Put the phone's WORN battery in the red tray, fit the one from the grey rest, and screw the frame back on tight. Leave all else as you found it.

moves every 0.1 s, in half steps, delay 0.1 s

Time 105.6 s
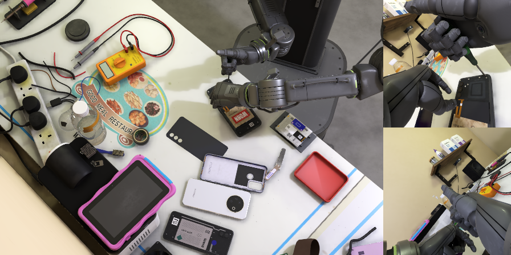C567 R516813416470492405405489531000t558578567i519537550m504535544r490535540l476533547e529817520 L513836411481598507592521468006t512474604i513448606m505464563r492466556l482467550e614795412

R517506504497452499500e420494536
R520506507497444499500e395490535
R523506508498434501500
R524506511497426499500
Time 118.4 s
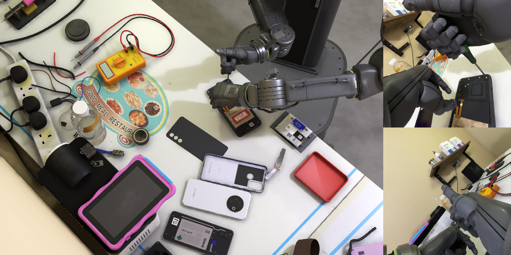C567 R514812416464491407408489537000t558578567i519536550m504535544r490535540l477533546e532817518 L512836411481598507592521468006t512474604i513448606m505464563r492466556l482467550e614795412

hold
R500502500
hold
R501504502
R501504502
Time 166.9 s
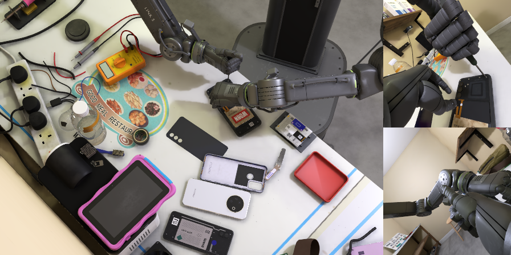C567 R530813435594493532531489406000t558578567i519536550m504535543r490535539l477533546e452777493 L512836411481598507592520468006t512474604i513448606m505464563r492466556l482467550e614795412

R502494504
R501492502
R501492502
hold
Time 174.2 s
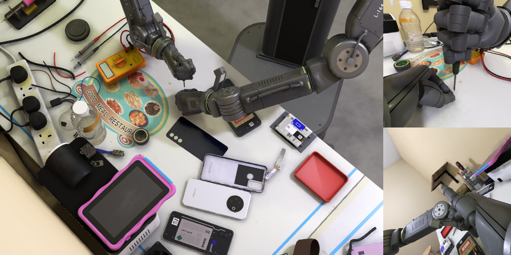C567 R501809422598491484483490402000t558578567i519536550m504535543r490535539l477533546e448770506 L488843420485577562597500524000t514465604i514455606m505464558r492465551l482466546e586790418

Lt499508501i499492500r500501503l500501502
Lt499507501i499493500l500500501
Lt498506500i499494500
Lt498506500l500500501
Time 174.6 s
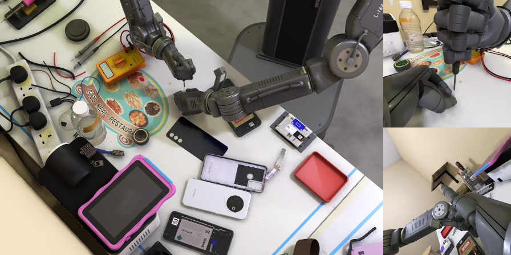C567 R501809422598491484483490402000t558578567i519536550m504535543r490535539l477533546e448770506 L488843420485577562597500524004t514472604i513448605m505464562r492467555l482468549e586790418

hold
Lt500491498i501507498l500499500
Lt502475491i504522492m500500498r500499498l501499499
Lt504463480i507533481m500500497r500500497l501500498
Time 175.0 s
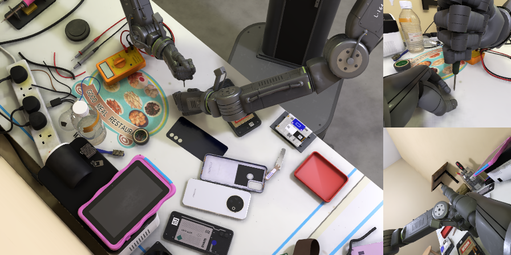C567 R501809422598491484483490402000t558578567i519536550m504535543r490535539l477533546e448770506 L488843420485577562597500524001t514470603i513450603m505464562r492467555l482467549e586790418

Lt504470481i506526483l501500498
Lt499511504i498491504m500500502r500500502l500500502
Lt500512504m500500502l500500502
Lm500500502
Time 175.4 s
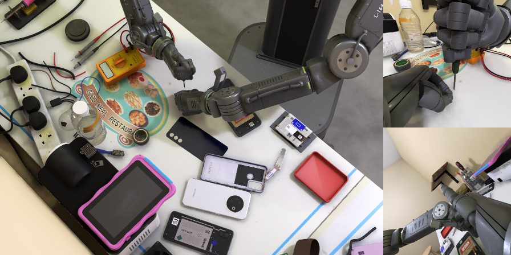C567 R501809422598491484483490402000t558578567i519536550m504535543r490535539l477533546e448770506 L488843420485577562597500524000t513465602i514453604m505464561r492466554l482467549e586790418

Lt499508502
Lt499505501
R501498502 Lt499505500i500496500
R499492509 L502496499t498505500i499495500
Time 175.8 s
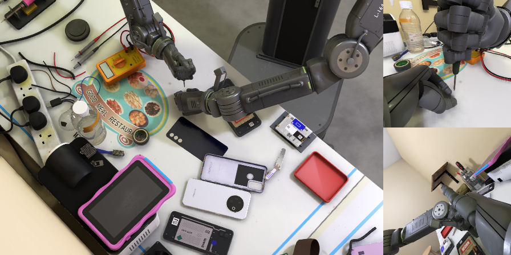C567 R501809422598491484483490402000t558578567i519536550m504535543r490535539l477533546e448770506 L488843420485577562597500524004t514473605i513450605m505464562r492466555l482467550e586790418

R501488513500506500500 L503488497e500490489
R511488506497530499500 L501478493e500480480
R525494492497556499500 L502470488498502501500t500492498i501506498e501474476
R534500483500574500500 L510470487489508505500t502480494i503518494m500500498r499500498l500500498e509476475
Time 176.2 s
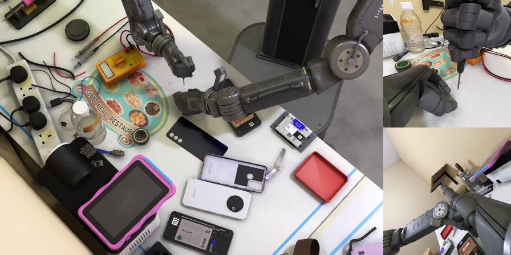C567 R502808423596490475474489404000t558578567i519536550m504535543r490535539l477533546e448770510 L488841419485577562597500524010t512477604i513446605m506463562r492466555l482467550e586788415

R535502481502582499500e529554527 L522476486478516509500t501497500i500502500m499500500r499500500l500500501e523482473
R534504483502584499500 L537484485466524512500t502489497i502509497m500500499r500500499l500500499
R530506483503586501500 L547488487458530513500t500508503i499492503m500500501r500500501l500500501
R526508485503586501500 L550490485452532516500t499508502m500500501r500500501
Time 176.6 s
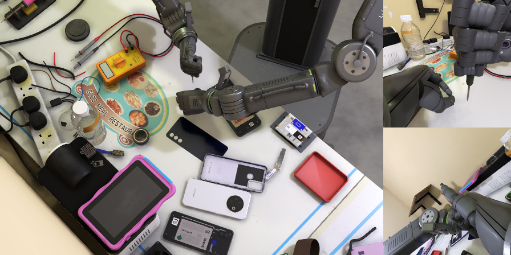C567 R506808418574489434433488427000t558578567i519536550m504535543r490535539l477533546e454781514 L491838416487584552599507514000t514465602i515456603m505463561r492466554l482467549e592785410

R522508486503586501500 L553492486451534516500
R521506489504586498500 L555494486451534516500
R520504491502588499500e644628502 L556494488452536516500
R518504497502588499500e678624512 L555494486452536516500
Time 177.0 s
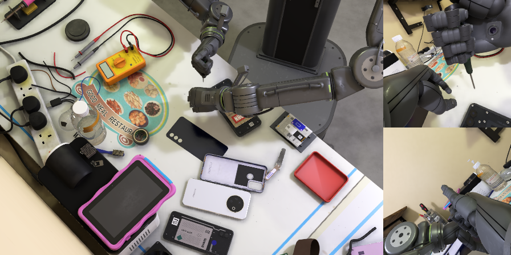C567 R509809414533490406406489468000t558578567i519536550m504535543r490535539l477533546e471801514 L500837413486595528598518490006t512474604i513448606m505463562r492466555l482467550e602783405

R515504500500588500500e707610513 L551494487454534515500
R513504505499588498500e722586502 L537496491468522511500
R512506508499584498500e728558491
R515510509502560499500e679530492
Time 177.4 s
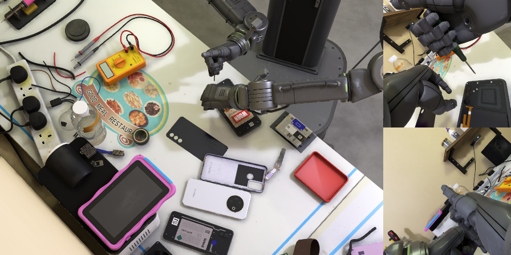C567 R509809414483490402402489518000t558578567i519536550m504535543r490535539l477533546e507817515 L508836410481598507593521469006t512474604i513448606m505463562r492466555l482467550e609782403

R516514506502532499500e611508497
R510512504e555500501
R506510504e529498503
Re517500504
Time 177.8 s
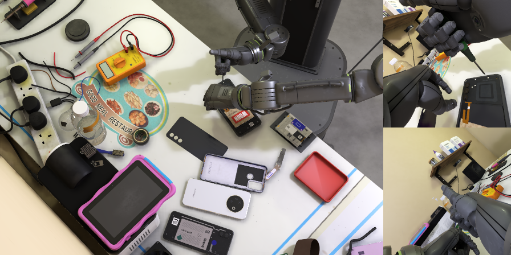C567 R511812415464491407408489537000t558578567i519536550m504535543r490535539l477533546e522818515 L508836410480598507592521468006t512474604i513448606m505463562r492466555l482467550e609782403

hold
hold
L501498502
hold
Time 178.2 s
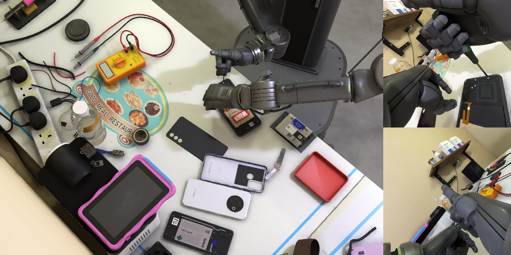C567 R511812415464491407408490537000t558578567i519536550m504535543r490535539l477533546e523818515 L508836410480598507592521468006t512474604i513448606m505463562r492466555l482467550e609782403

hold
hold
hold
R498498501
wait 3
R499502503
R499506503e512498504
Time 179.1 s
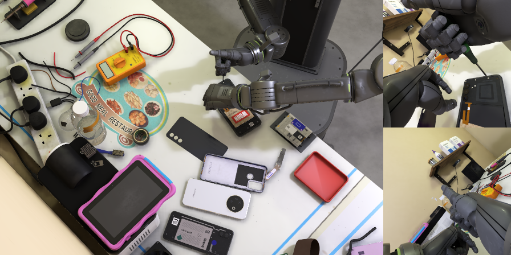C567 R511812415464491407408490537000t558578567i519536550m504535543r490535539l477533546e523818515 L508836410480598507592521468006t512474604i513448606m505463562r492466555l482467550e609782403

R499508503e519498505
R501506502e522498506
R501504502e514498503
hold
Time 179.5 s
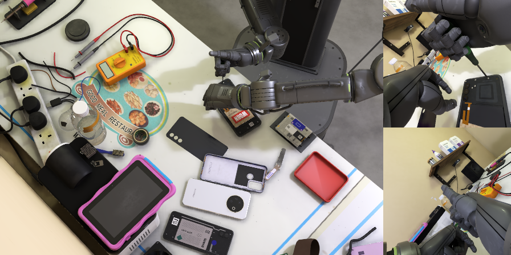C567 R511813415464491407408490537000t558578567i519536550m504535543r490535539l477533546e526818516 L508836410480598507592521468006t512474604i513448606m505463562r492466555l482467550e609782403

hold
hold
R501496502e507500501
R501492502e515498505
R501490502e521498504
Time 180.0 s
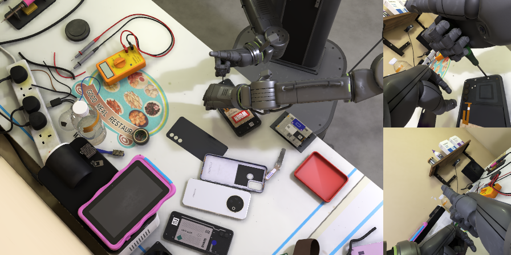C567 R511813415464491407408489537000t558578567i519536550m504535543r490535539l477533546e527817517 L508837410480598507592521468006t512474604i513448606m505463562r492466555l482467550e609782403

R501492502e521496504
R501494502e514498503
hold
R501500502
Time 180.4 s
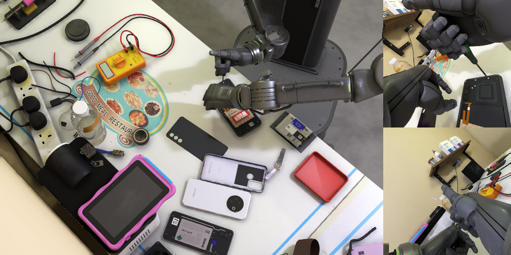C567 R511812415464491407408489537000t558578567i519536550m504535543r490535539l477533546e530817518 L508836410480598507592521468006t512474604i513448606m505463562r492466555l482467550e609782403

R501502502
R501504502
R501504502
R501504502
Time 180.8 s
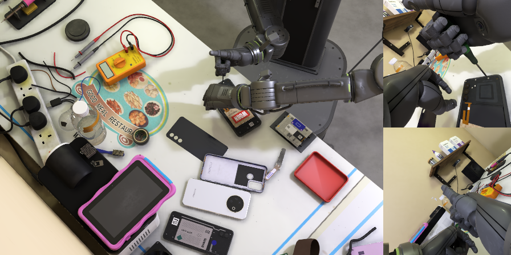C567 R511813415464491407408489537000t558578567i519536550m504535543r490535539l477533546e530817517 L508836410480598507592521468006t512474604i513448606m505463562r492466555l482467550e609782403

R501504502
R501504502
hold
hold
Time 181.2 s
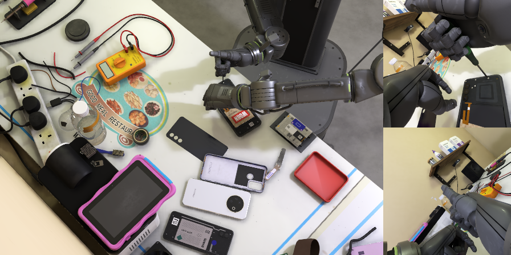C567 R511813415464491407408489537000t558578567i519536550m504535543r490535539l477533546e530817517 L508836410480598507592521468006t512474604i513448606m505463562r492466555l482467550e609782403

R501496502
R501492502
hold
R501492502
hold
